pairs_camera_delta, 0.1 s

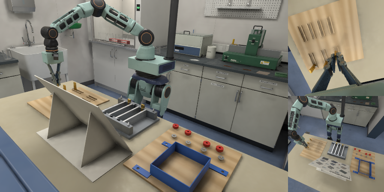R -517 -81 1143, -4 92 39, -64 28 -72, 7. Base. Camera 521, 3 -92 -40

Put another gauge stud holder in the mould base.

position x=+16 y=-28 z=-17 rotation rx=+0.1 ry=+0.0 rz=-0.1 grip=-7 | base forward=+0 left=+0 turn_left=+0.0
